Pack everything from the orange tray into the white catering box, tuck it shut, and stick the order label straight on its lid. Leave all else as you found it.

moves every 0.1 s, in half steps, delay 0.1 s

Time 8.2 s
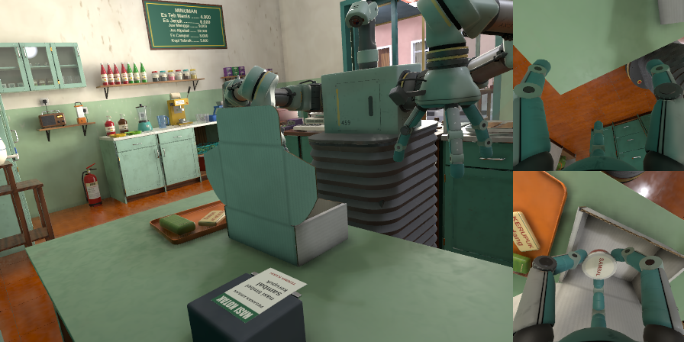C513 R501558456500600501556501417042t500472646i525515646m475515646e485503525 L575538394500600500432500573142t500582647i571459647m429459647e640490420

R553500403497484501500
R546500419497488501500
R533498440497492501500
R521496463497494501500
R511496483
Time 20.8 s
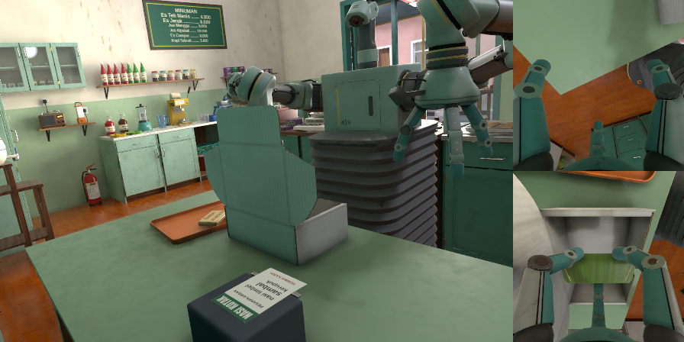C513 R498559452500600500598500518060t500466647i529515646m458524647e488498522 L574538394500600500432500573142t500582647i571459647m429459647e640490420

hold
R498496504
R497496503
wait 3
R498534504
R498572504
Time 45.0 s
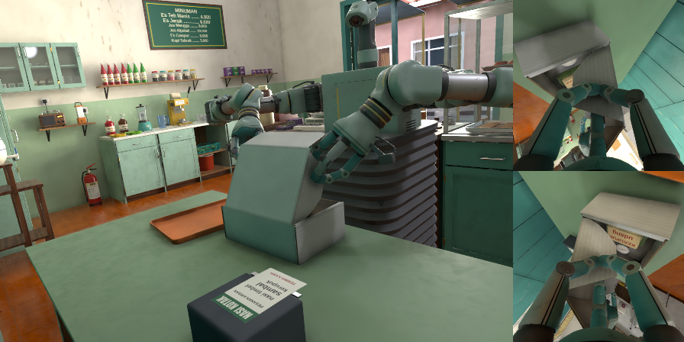C513 R488549466493567426596525514003t500494646i506504646m487509648e462517572 L524548423426567507468474409004t500508646i507499645m489492647e637517416

R508504501
hold
hold
R504498500
Rt500506496i493495495m512492493
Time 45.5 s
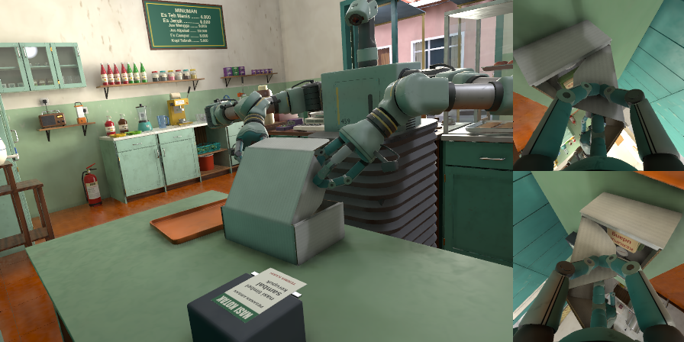C513 R489550467490563423594531514003t500494646i506504646m487508648e462519574 L525550424422562505469468411004t500508646i507499645m488492648e641518417

Rt500497499i501501498m504497496
Rt500486500i511506500m495502498
Rt500484501i514509501m492504499
Rt500483501m492505500
Ri509506501m492505500
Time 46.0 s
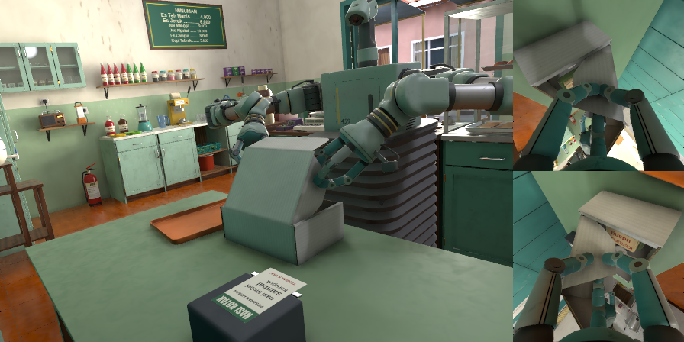C513 R490550466491563423594532515022t500480647i516508646m483510646e462519573 L525550424422562505469468411004t500508646i507500645m488492648e641518417

Rt500497500i506504500
Rt500501500i504504500m496502500
R506496507m498501500 L500508504494504504500
R517494516 L507514505483508510500
R526486537502498501500i499502500m501500500 L512524507472512516500
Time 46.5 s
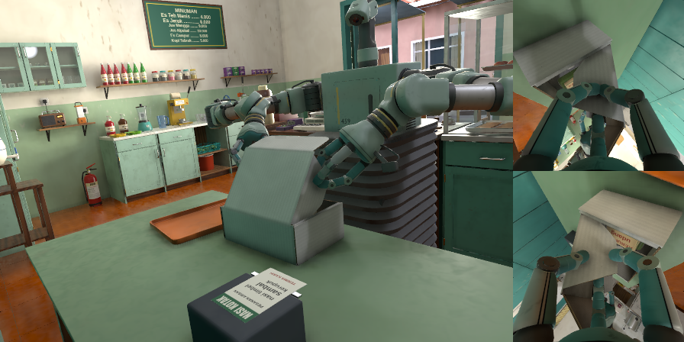C513 R490550467491563423594532515037t500476647i524513646m476514646e462519573 L525550424421562505468467411004t500508646i507500645m488492648e641519417

R524476562506496500500t500501500i499501500m499500500 L516530509466512521500
R509460579514494502500t500504498i494498498m504497498 L516538509464510524500
R485446585523490501500t500508497i490494496m509495497 L516544509467510528500
R470430572533488503500t500508497i489494496m510494496 L516548509469508528500
R468420552540484501500 L514548508473506528500
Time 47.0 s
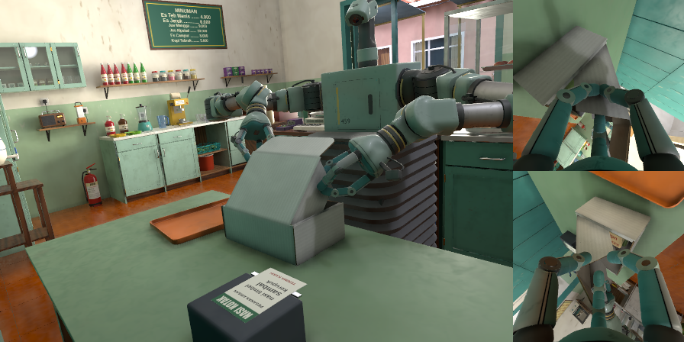C513 R492544480493569428593531521025t500481644i518511644m482511644e461513581 L528555425412548498470443424004t500508646i506499645m486495648e648524419

R477418534542484502500t500494503i504502503m496502503 L510536506478504521500
R485424522540484501500t500492503e515402478 L507524503
R491438516533486503500e515422474 L504512502493502506500
R493452512525490502500i503502501e514442477
R496470509514494502500e509466484
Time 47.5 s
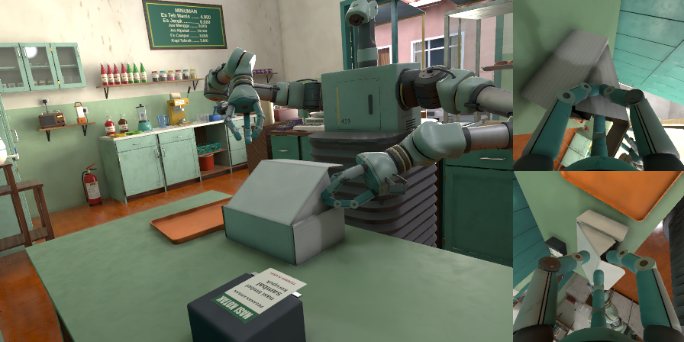C513 R487530487498586449589525539030t500477646i520511646m480512646e463494582 L529560426407537495476431431004t500508646i506498645m486494648e653533422

Rm499500500
hold
R501496503
hold
R502498501500500500500
Rt500496500i504502500m496502500 L501500498499500497500
Rt500487500i511506500m489506500 L499494497503496493500t500498498i496500497m510503494
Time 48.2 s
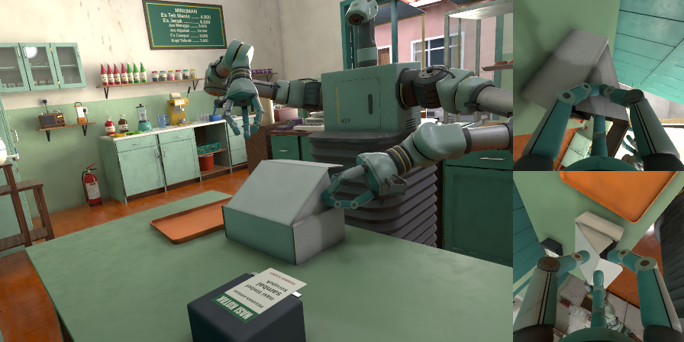C513 R487527487499588453588523541032t500476647i521512646m479512647e464489580 L529560426407536495477431431004t500508646i506498645m486494648e654533422

Rt500480500i518510500m482510500 L497488497507494488500t500508500i506494500m500498497
Rt500475500i522513500m478513500 L495478496513494484500t500515501i513490501m494494499
R502496501502500501500t500479500i519511500m481511500 L493470495515496480500t500517502i513491502m492494500
R508488490506498500500 L493466495515496478500t500510501i511493502m492494501
R516478476513494501500 L494466498515498480500i505497501m496498500e467452485
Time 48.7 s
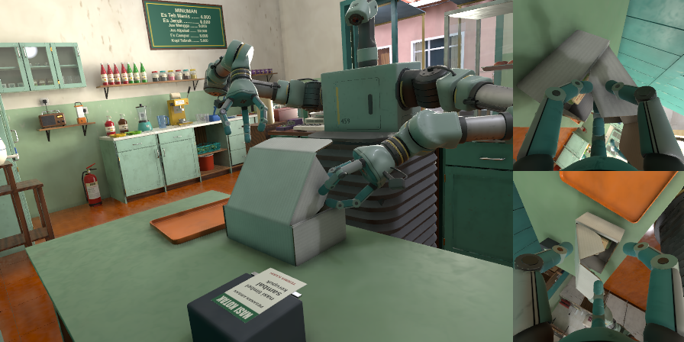C513 R487527487499588453588523542088t500447647i544526647m455525647e464489580 L528557425411545495473439426027t500523647i518490646m481489647e651529421

R523472464517492501500 L505474509511498485500i502499500m499499500e482464491
R526470459519490501500 L522484515506500492500
R526472457518492503500 L547486511502500494500m501500500
R526474459518492503500 L569482496500502496500
R526480459518492503500 L577472465499502493500
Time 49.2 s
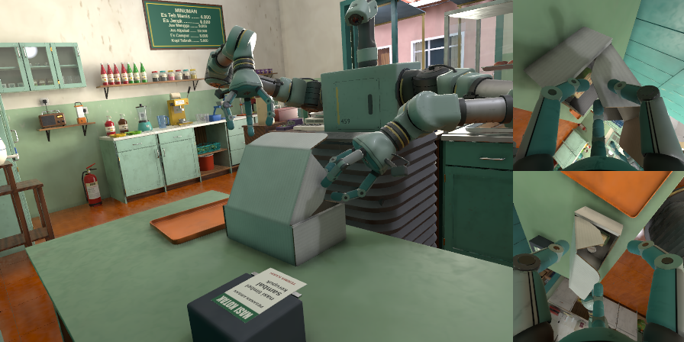C513 R491523480500593464585518549095t500444647i548528647m452527647e468482568 L532554426416554497468446422033t500524647i521488647m479488647e650522419

R526482459519492501500 L570466436498504488500
R524488458519492501500 L527464414498506480500
R524492458519490501500 L477468408496508468500
R523496460518490503500 L427472414494512461500
R520500461517492501500 L401478425494512456500
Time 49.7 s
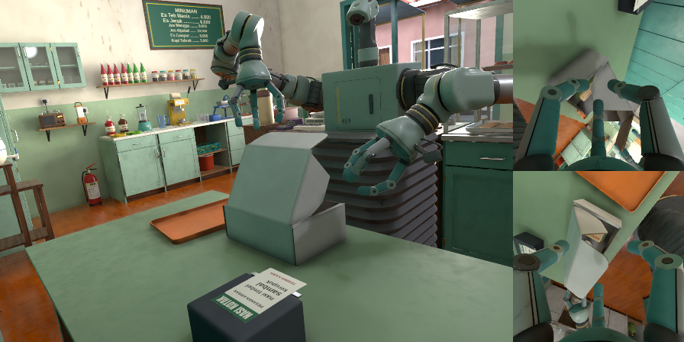C513 R497520471501597478582512556095t500444647i548528647m452528647e476475552 L539548411423564499459450424032t500524647i521488647m479488647e657516421

R522500462517492501500 L385486442495512455500
R525500460517492501500 L378496461494510456500e304444489
R527500461518490503500 L375508490495508459500
R527500461518492503500 L375522514493508465500
R523502464516492502500 L381534538493506469500
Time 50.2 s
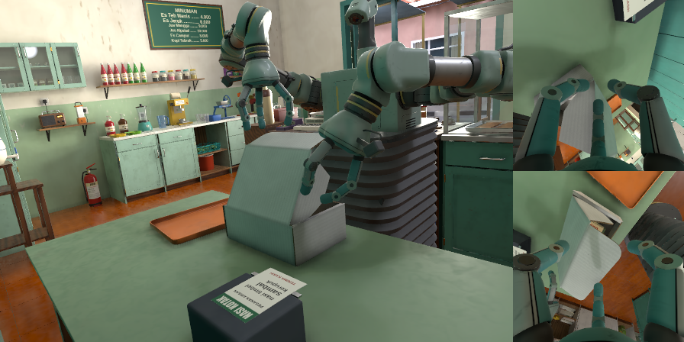C513 R501521462501600491578505563095t500444647i548528647m452528647e485472538 L516548401446584503439463429032t500524647i521488647m479488647e620507416

R520500467514494502500 L386540553494506474500
R516500476510494502500 L388542562495504476500
R512498486508496501500 L391542566496506477500
R507498494 L401540563498504480500
L413536555497504481500
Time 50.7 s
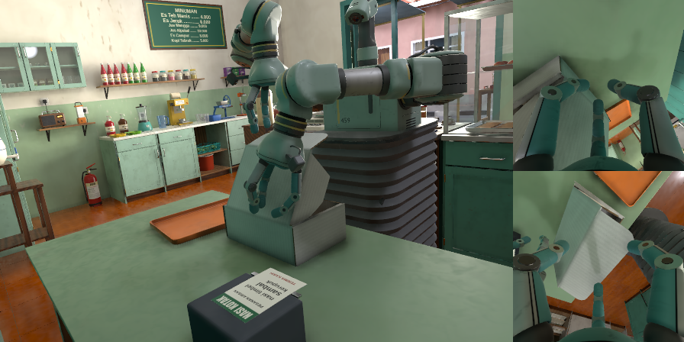C513 R505521456500600500575500566095t500444647i548528647m452528647e496470527 L493557411463593502430474433032t500524647i521488647m479488647e587504424

R501498503 L433526542496502488500
L453518530497502492500
L475508518
hold
hold
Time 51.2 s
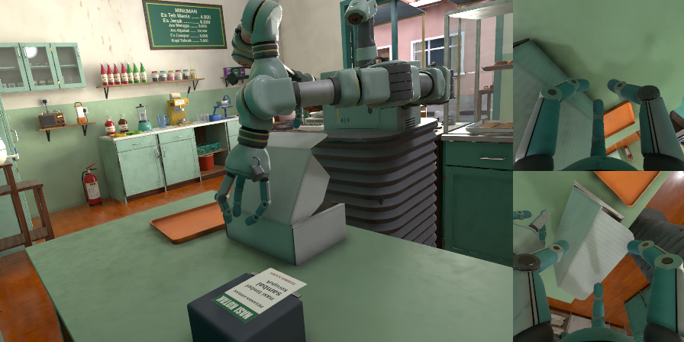C513 R505521456500600501575499566095t500444647i548528647m452528647e497470526 L481563418471596502427479435032t500524647i521488647m479488647e567505437

L504498502500500500500
hold
L503496503
hold
R500506500 L504506506500502500500t500508500i507496500m493496500
R497522497497504501500 L508522507500504500500t500517500i515492500m485492500
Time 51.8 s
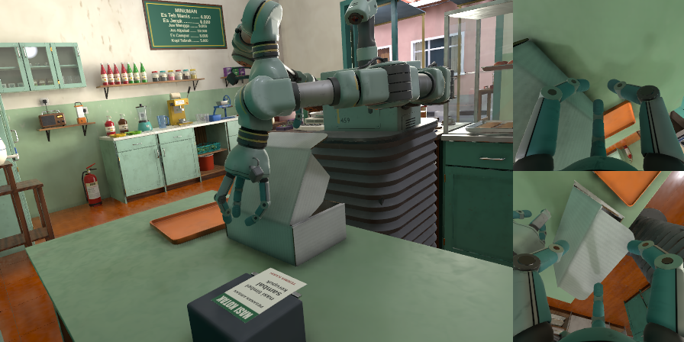C513 R505521456500600501575499566095t500444647i548528647m452528647e497470526 L481563418471596502427479435032t500524647i521488647m479488647e566505437

R501538498 L511532511t500524500i521488500m479488500
R511546509 L514530512501504498500t500519500i517490500m483490500
R521548517500502500500 L513516512m489494500
R527548524
R526550526497500503500
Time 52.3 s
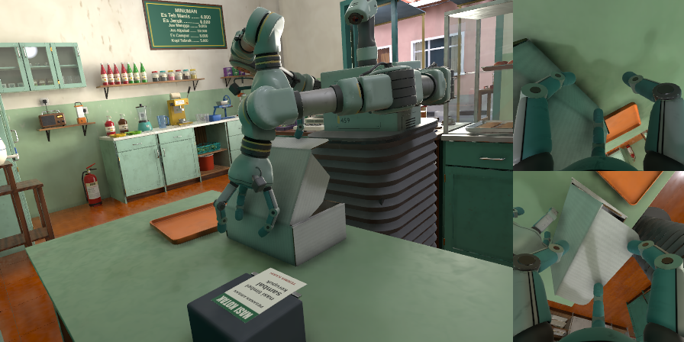C513 R506529456500600500576500565095t500444647i548528647m452527647e494474526 L482568420471596503425480437081t500549647i541476647m459476647e568508436

R523550522493500508500m499501500
R518548518488500514500 L503498503
R514540514483500521500
R509534510479500524500i501500500
R506530507479500524500
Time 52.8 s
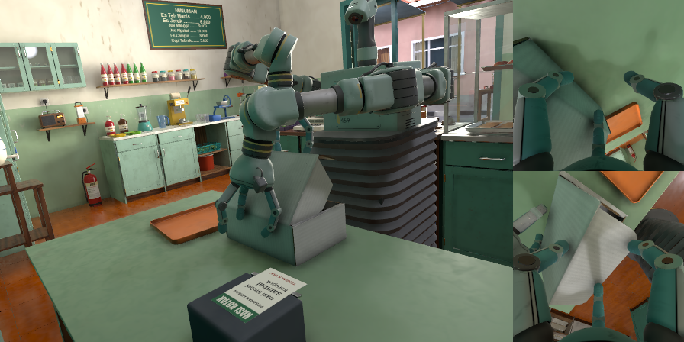C513 R510539460493600494576509564096t500444647i548528647m451528647e489479529 L483568420472596503425480437084t500550647i543475647m457475647e569508435

R503530503480500522500
R498528499484500519500
R493528495488500514500
R488530493
R487530490499500502500
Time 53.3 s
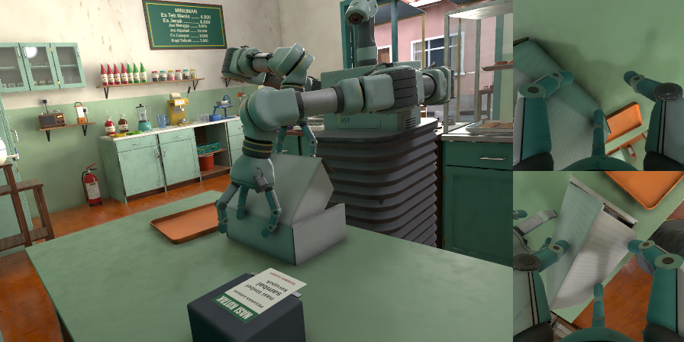C513 R510545460478596482573529562096t500444647i548528646m451528647e487480530 L483568420472596503425480437084t500550647i543475647m457475647e569508435

R483530489505500493500
R484530487508500490500m501499500
R485530489509500489500
R492530494505500493500
R499530502497500503500
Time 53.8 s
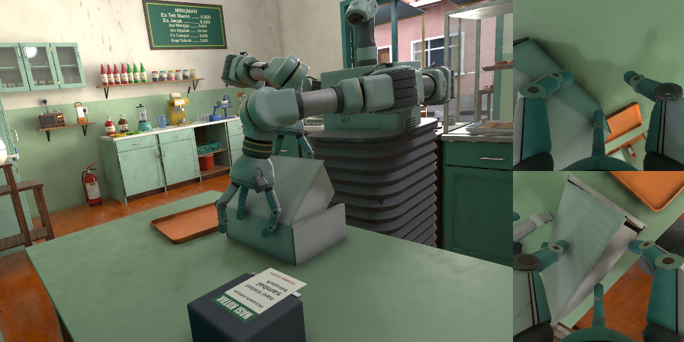C513 R507551457481597485574524562097t500444647i549529646m451529647e486485528 L483568420472596503425480437084t500550647i543475647m457475647e569508435

R507532509488500514500
R514534514480500522500t500501500
R515536515479500526500m501498500
R515536515478500528500t500502500
R514528514480500522500
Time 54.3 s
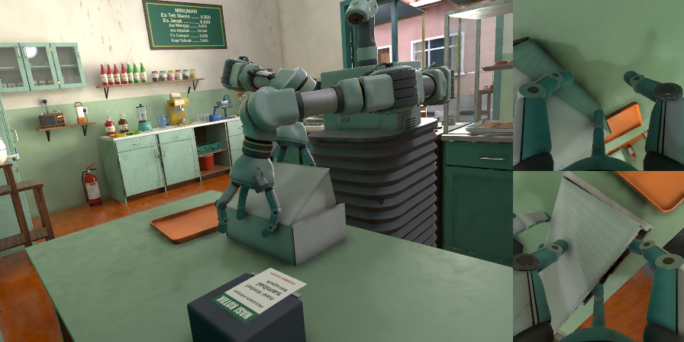C513 R508558458473594477572535560098t500442647i549529646m451529647e485488528 L483568420472596503425480437084t500550647i543475647m457475647e569508435

Rt500503500i499498500m501497500
R506506507t500504500
hold
Rt500505500
R501502503i499501501m501500500
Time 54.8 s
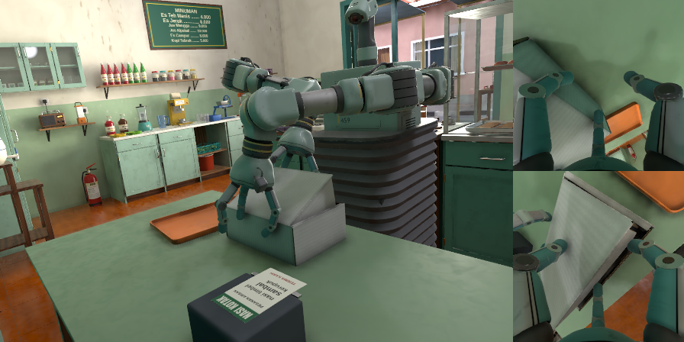C513 R509561459464588469567547557097t500442646i549527646m451527646e486488527 L483568420472596503425480437084t500550647i543475647m457475647e569508435

Rt500506500
hold
Rt500507500m501501500 L504498502
Ri499502500
Rt500507500
Rt500507500
Rt500507500i498502500
Rt500507500
Rm501501500
R503502503502500496500t500503501i502504501m497503501 Lt500496500i496502500m504502500
R502496505512500487500m496504501 L502496501t500488500i490506500m510506500
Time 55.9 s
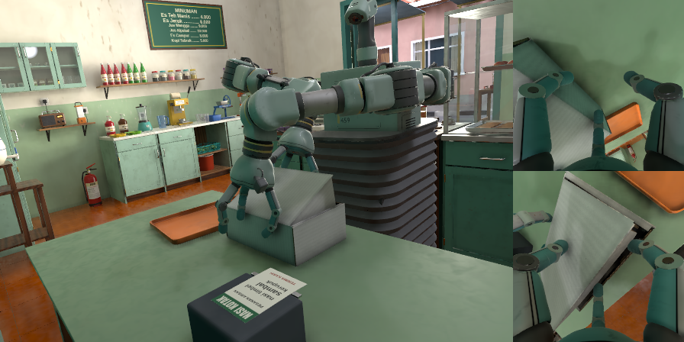C513 R509561459464588469567547557097t500443646i549528646m452528646e486488527 L483568420472596503425480437084t500550647i543475647m457475647e569508435

R502490505521500474500t500502501i503505501 Lt500488500i490506500m510506500
R502486505530500465500t500502500i504504500m496503500 Lt500488500i490506500m511506500
R504488506532500459500 L499496502t500487500i489506500m511506500
R502492505532500459500t500502500i502500499 L494490498t500488500i489506500m511506500
R502498505532500459500t500502500i500498499m500499499 L494478493499500502500t500492498i491505497m509505497
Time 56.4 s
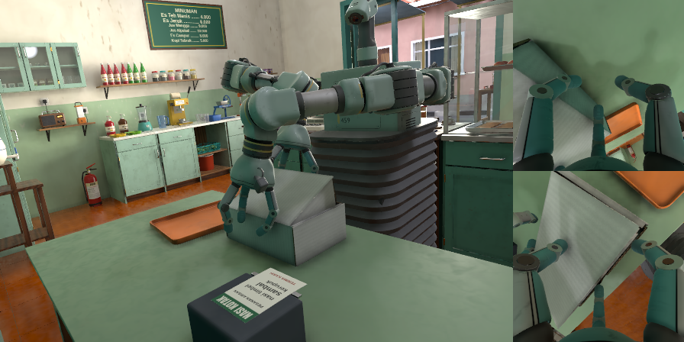C513 R509559459478596482573529562105t500441647i552532647m447532647e485489528 L483568419472596503425480437054t500534647i530482647m470482647e569508435

R503502503530500463500 L522454489502496505500t500497500i497502500m503502500
R503508503526500468500t500500501 L554432483504492510500t500494498i493504497m507504497
R503514503521500476500t500499500i500499500 L581436455509482521500t500486495i484509493m516509493
R504516502516500483500m500499500 L588454423512476529500t500498499i498501499m503502499
R503516503510500487500t500498500 L582478395517472533500t500505502i505497503m495497503
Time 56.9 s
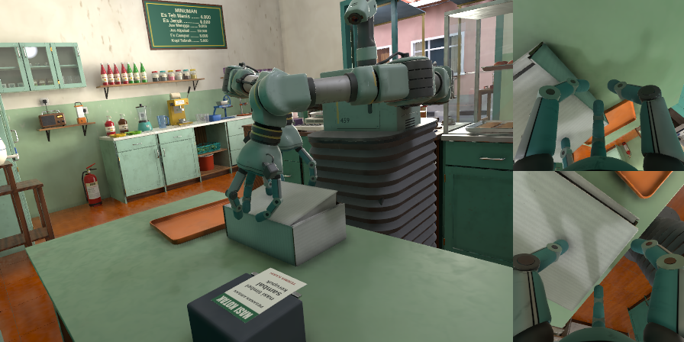C513 R510560460501600501577499564103t500443647i552530646m448531646e486493526 L488559416467594503429477434026t500521645i518490644m482490644e578504429

R501512503 L575492381518470535500i509495505m491495505
Rt500498500 L570498375520470536500
R499500502501500498500 L570500375517468537500
R501494503 L570498375517468537500
R501486503t500497500 L568502381517468537500
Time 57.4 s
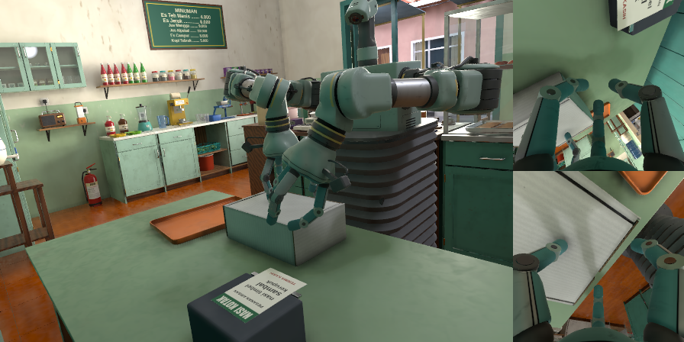C513 R510563460506600505576492564103t500442647i552530646m447530646e486495525 L503557392444582505451472418035t500526647i522487647m478487647e601512419

R501472503 L557510394517468537500
R501460503t500499500 L542522413517468537500
R500458504t500501500 L527532435517468537500
R500466504t500501500 L514540450518470535500
R500478504 L507540462517472533500
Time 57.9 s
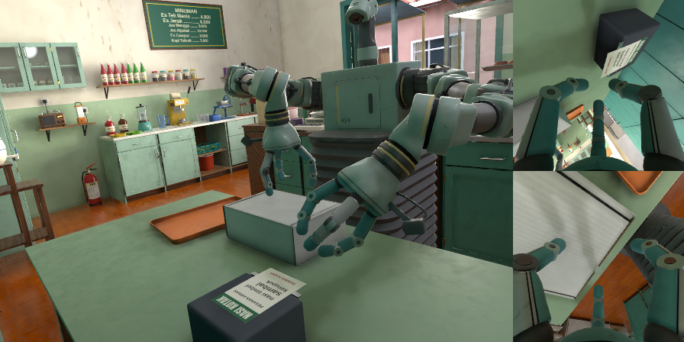C513 R510558460506600505576492564105t500439647i552530646m447530646e487492525 L514560370424564499479474406035t500526647i522487647m478487647e613523417

L504538469514474529500
L502528479510480523500
L503520486507486516500
L502508494503492510500
L502502501
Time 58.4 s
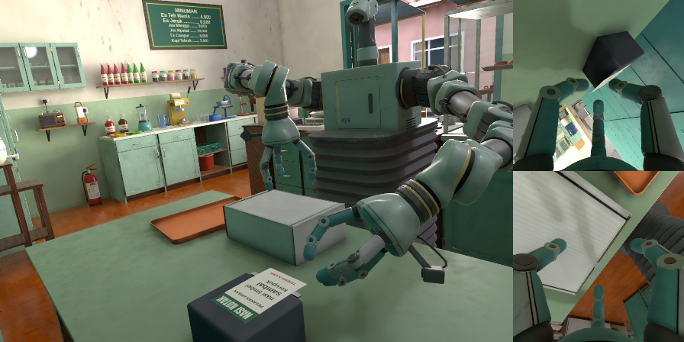C513 R510556460506600505576492564105t500440647i552530646m447530646e487491525 L514567363413549491499481402035t500526647i522487647m478487647e616534419

hold
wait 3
L500496506
L499494508
hold
hold
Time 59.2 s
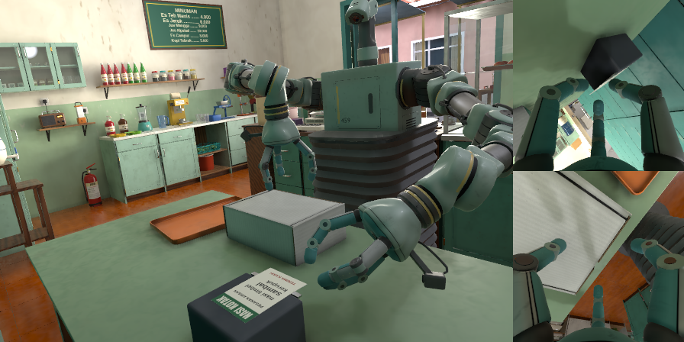C513 R510556460506600505576492564105t500440647i552530646m447530646e487491525 L514568363412547490501481402035t500526647i522487647m478487647e616536419

hold
hold
Rt500508500i492496500m508496500 L490496503t500495500i495503500m505503500
Rt500512500i489494500m511494500 L478498502
Ri489494500m511494500 L465498501t500495500m505503500
Rt500507500i490494500m511494500 L457498500t500495500i495503500m505503500
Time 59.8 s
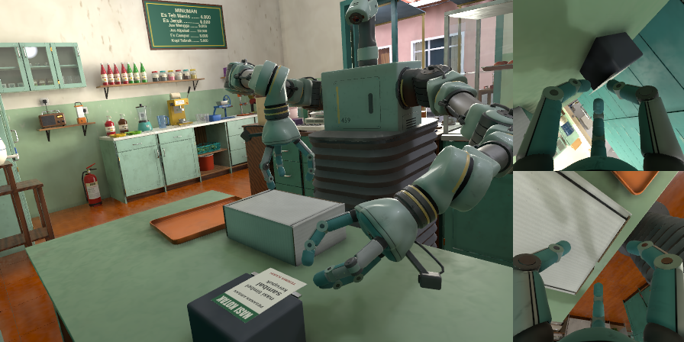C513 R511556460506600505576492564088t500448647i545526646m455526646e487491525 L512568363412547490501481402027t500522647i518489647m482489647e615536419

Ri490494500m511494500 L459498500t500495500i495503500m505503500
Rt500504500i490494500m510494500 L463498500t500495500i495503500m505503500
Rt500511500i490494500m510494500 L473498502500498500500t500495500i495503500m505503500
Rt500512500i490494500m510494500 L481496503t500495500i495503500m505503500
Rt500512500i490494500m510494500 Lt500495500i495503500m505503500
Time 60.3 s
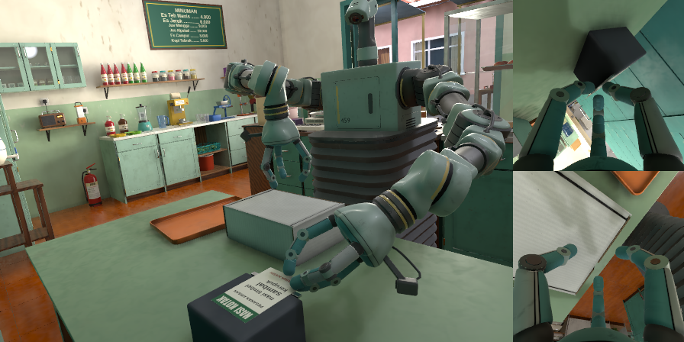C513 R510556460506600505576492564059t500459647i531518647m469518646e487491525 L505568361412547490502482402013t500515647i513492647m488493647e604534421

Rt500512500i494497500m508495500 Lt500495499i499502499m506503499
Rt500512500i496497500m504498500 L493498506t500494499i500501499m506503499
Rt500505500i497498500m503498500 Lt500494499
Ri499499500m501500500 Lt500495500m503502500
Rt500503498i494497498m506497498 Lt500495500
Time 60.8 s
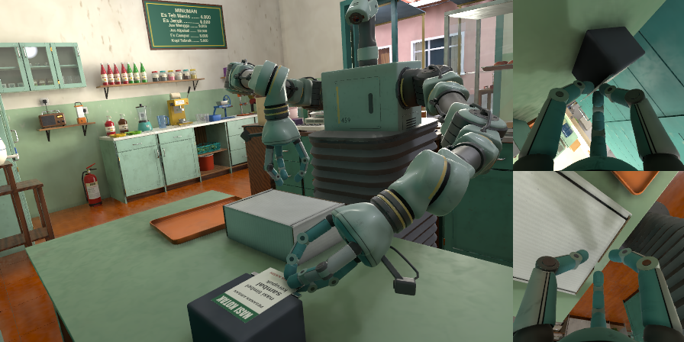C513 R510556460506600505576492564035t500474647i522513647m478512646e487491525 L504568361412547489502481402005t500509647i514492647m495496647e602534421

Rt500503499i498499499m502499499 Lt500498498i496503498m503502498
Rt500506499i494497498m505497498 Lt500495496i492505496m507505495
R497498503t500507498i492495497m507496497 Lt500492494i488507493m511507492
R488496502500502500500t500507497i491495496m509495496 Lt500491495i488507494m510507493
R478496500499504502500t500497501i504502502m496502502 L500494506
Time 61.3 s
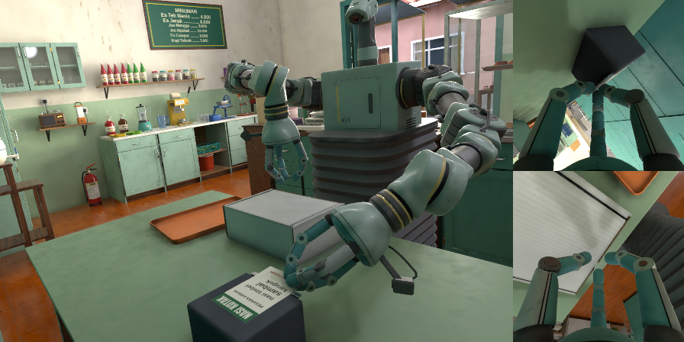C513 R510556460506600505576492564020t500481645i515509644m485509644e487491525 L504568361412547489502481402002t500508646i512494646m497497646e602534421

R468494500499508502500 L500484506
R460494499497508503500t500494503 L500466506
R455492499497510503500 L498444504
R455492499497510503500 L498418506t500494497i495502497m506504496
R457490500498510504500 L499396508
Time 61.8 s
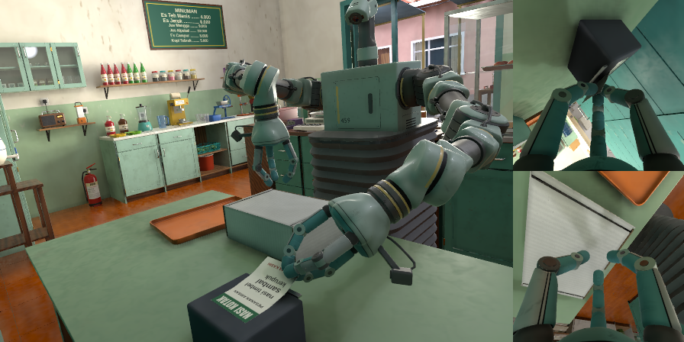C513 R503555459505600504580493560031t500476647i520512647m480511646e486490526 L503563361412547489502482402000t500508646i510496645m497497646e602532421

R459492500498508504500 L503396525
R461492499498508504500 L507418552
R461494499497508503500 L510444582
R461492499497508503500 L512468609
R459492500497508503500 L514482629500502500500
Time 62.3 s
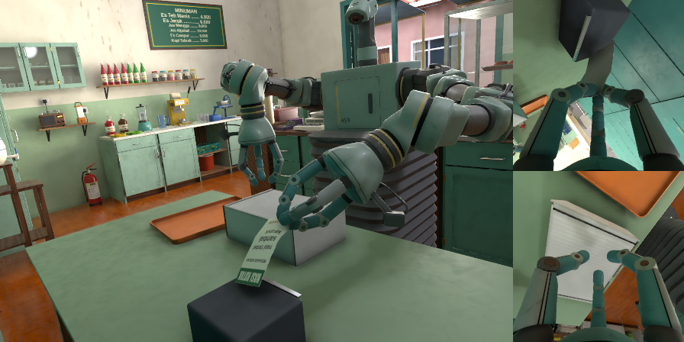C513 R494554458503600502584496555031t500476647i520512647m480512646e485490527 L504546369413547489502481402000t500508646i510495645m497497646e611524417

R457492500498510504500 L515490642
R455492499498510504500 L517492649
R460494499498508504500 L517494649i494503497m507505495
R465494501497508503500 L516494647502502501500
R473496502 L516494647
